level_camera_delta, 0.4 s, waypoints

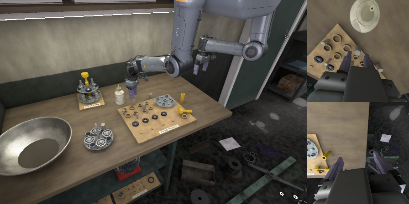R 360 518 1098, 0 100 0, 77 0 64, 94. L -107 608 889, 0 100 0, 34 0 94, 39. Base. Camera 1519, 2 60 80, 100 -4 0

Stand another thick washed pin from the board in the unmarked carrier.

L500538499 B500500500
